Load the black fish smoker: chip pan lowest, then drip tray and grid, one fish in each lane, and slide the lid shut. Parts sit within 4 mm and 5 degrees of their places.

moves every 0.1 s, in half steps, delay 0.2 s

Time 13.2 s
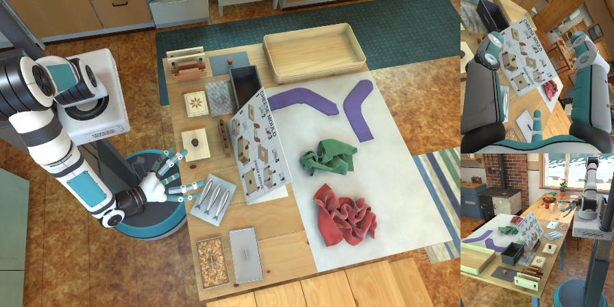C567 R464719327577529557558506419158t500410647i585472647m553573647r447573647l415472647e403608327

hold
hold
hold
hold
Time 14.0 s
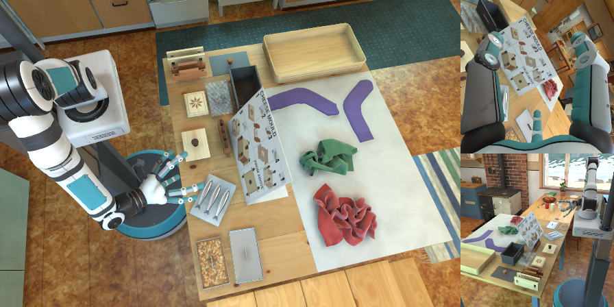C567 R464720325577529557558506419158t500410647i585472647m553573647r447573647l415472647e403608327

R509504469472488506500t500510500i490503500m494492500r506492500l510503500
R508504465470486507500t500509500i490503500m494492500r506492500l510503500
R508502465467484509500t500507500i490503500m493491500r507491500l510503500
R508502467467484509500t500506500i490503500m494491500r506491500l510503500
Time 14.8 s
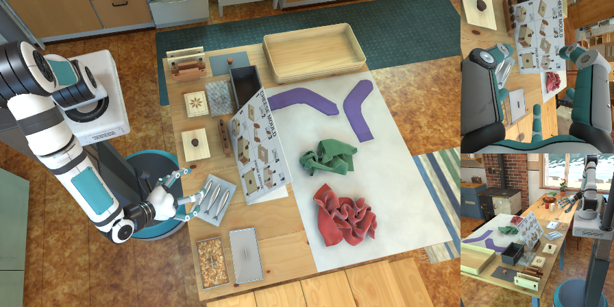C567 R468722311561559553574482435120t500429647i563479647m539554647r461554647l437479647e404603333

R508502465467484509500t500509500i489504500m493491500r507491500l511504500
R508504465467484509500t500509500i489503500m493491500r507491500l511503500
R510504465467486509500t500509500i489503500m493491500r507491500l511503500
R510504467467486509500t500508500i489503500m493490500r507490500l511503500
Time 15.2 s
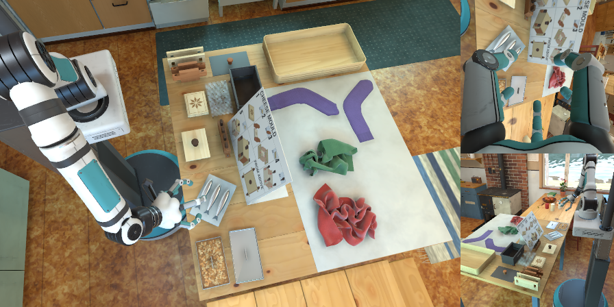C567 R469724303551574543582472450096t500439647i551484647m532543647r468543647l449484647e406602336

R508504467465484508500t500509500i488504500m493490500r507490500l512504500
R508504465465484508500t500510500i488504500m493490500r507490500l512504500
R508504465468486507500t500511500i488504500m493490500r507490500l512504500
R510504467468486507500t500511499i488504499m493490499r507490499l512504499
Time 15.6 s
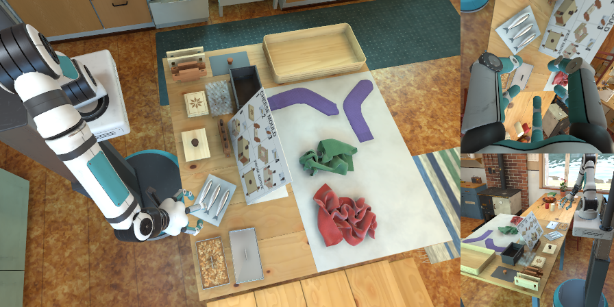C567 R471725295543586528589467467071t500449647i538487647m523532647r477532647l462487647e407600339

R508504467467484509500t500511499i494502499m496495499r504495499l506502499
R508504467467484509500t500511500i494502500m496495500r504495500l506502500
R508504467467486509500t500512500i496502500m497496500r503496500l505502500
R508504467467486509500t500511500
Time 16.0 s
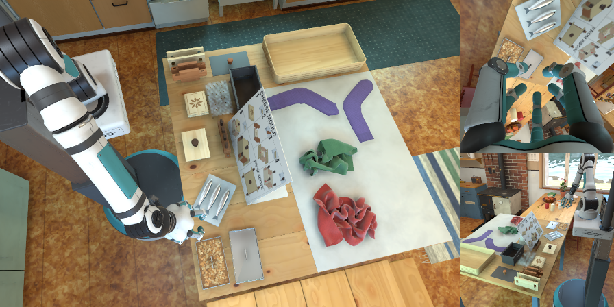C567 R473727287535593512593466486046t500463646i527491646m517523646r483523646l473491646e409600342

R508504467467484509500t500508497i487504495m492489495r508489495l512504495
R508506467465484508500t500501500i499500500m500499500r500499500l501500500
R508506467465486508500t500501501
R507504469470486507500t500506498i493502497m496494497r504494497l507502497
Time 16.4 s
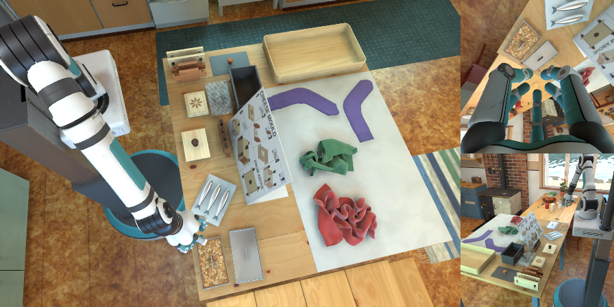C567 R475728278529595493596471505027t500475645i519494645m512516645r488516645l481494645e411600343

R507504471472486506500t500517492i479507487m487483487r513482487l521507487
R504504476476490505500t500500501i502499501m501503501r499503501l497499501
R504502484481492504500t500495503
R502500492489496503500
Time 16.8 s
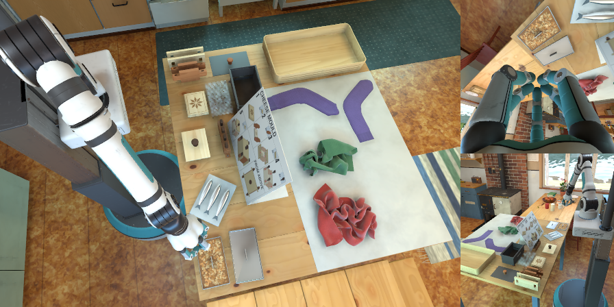C567 R477730271527593475595478520008t500485642i509496640m506508640r494508640l491496640e413600344

hold
hold
hold
Ri501500500
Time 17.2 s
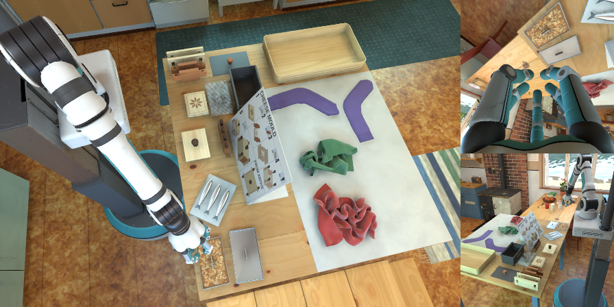C567 R477730269526592469595481524031t500476646i522492647m513519647r486519647l477492647e414601344

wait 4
R498496501
hold
hold
hold
R499502504
R499508504e500510502
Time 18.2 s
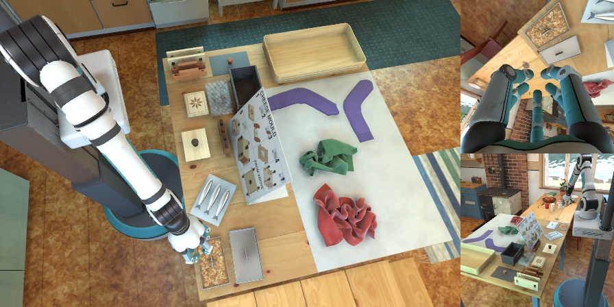C567 R477730269525592469595481524031t500476646i523492647m514519647r486519647l477492647e414601344

R500518502e500522502
R498530501e498532501
R498540501e500540500
R498550501e503546497
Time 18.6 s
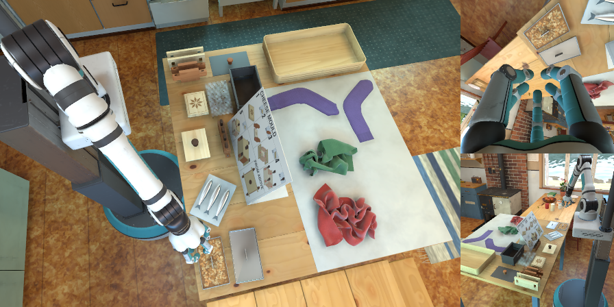C567 R477733269525592469595481524031t500476646i523492647m514519647r486519647l477492647e414603344

R500550502e503546497
R500546500e503544497
R500540502e500540500
R498538501e500540500
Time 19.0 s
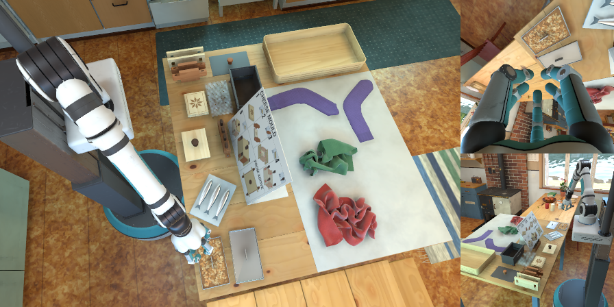C567 R477743269525592469595481524031t500476646i523492647m514519647r486519647l477492647e415612343

R498540501e500540500
R498538501e500540500
R500536502e498538501
R500538502e500540502
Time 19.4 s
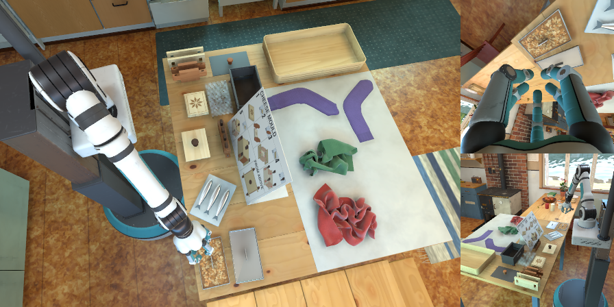C567 R477752269525592469595481524031t500476646i523492647m514519647r486519647l477492647e415621343

R500540502e500542500
R498538501e498540501
R498538501e498540501
R498540501e500542500
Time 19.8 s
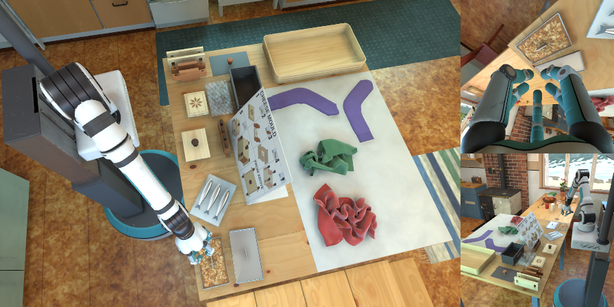C567 R477761269525592469595481524031t500476646i523492647m514519647r486519647l477492647e415630343

R500542502e500542500
R500540500e500542500
R500538500e500542502
R498538501e498542501
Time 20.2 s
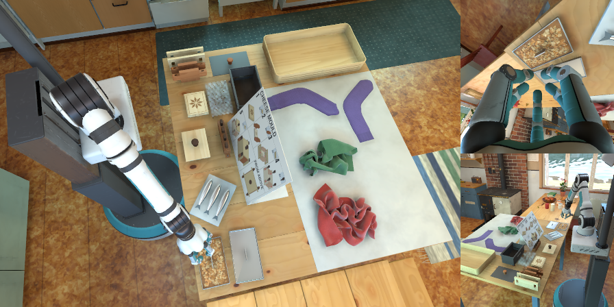C567 R477770269525592469595481524031t500476646i523492647m514519647r486519647l477492647e415639343

R498536501e497540503
R500528502e495534505
R500514502e497522505
R500504502
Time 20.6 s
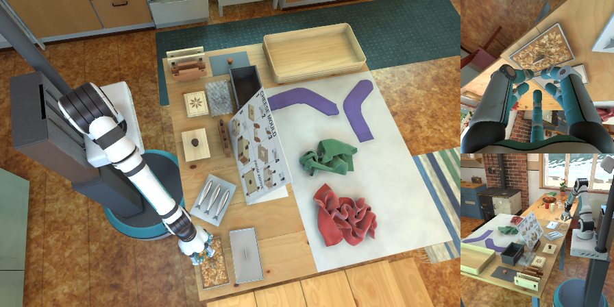C567 R477778269525592469595481524031t500476646i523492647m514519647r486519647l477492647e415648343

hold
hold
hold
hold
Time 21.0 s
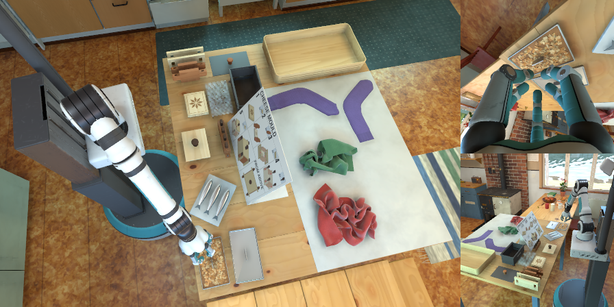C567 R477779269525592469595481524031t500476646i523492647m514519647r486519647l477492647e414651344

R503506495505500505500
R509516488511500513500
R515526481518500521500
R518532476521502524500
R521538472523502526500
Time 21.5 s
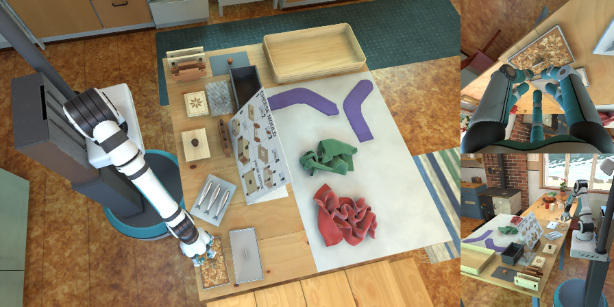C567 R478781268521594473596485523031t500476646i523492647m514519647r486519647l477492647e416653342

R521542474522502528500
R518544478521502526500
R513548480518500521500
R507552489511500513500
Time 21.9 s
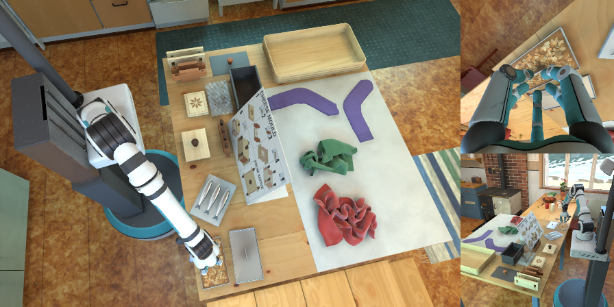C567 R482790263502599489598500521031t500476646i523492647m514519647r486519647l477492647e427666331

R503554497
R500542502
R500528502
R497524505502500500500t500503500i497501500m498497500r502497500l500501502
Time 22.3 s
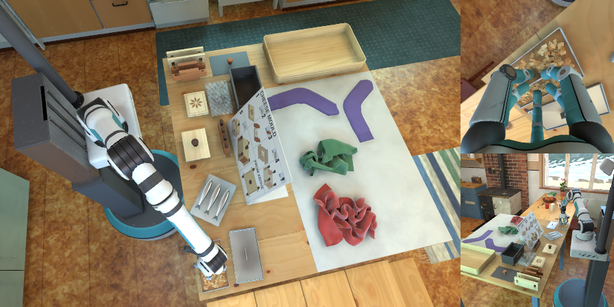C567 R484801260491600498597509521031t500476646i523492647m514519647r486519647l477492647e434679324

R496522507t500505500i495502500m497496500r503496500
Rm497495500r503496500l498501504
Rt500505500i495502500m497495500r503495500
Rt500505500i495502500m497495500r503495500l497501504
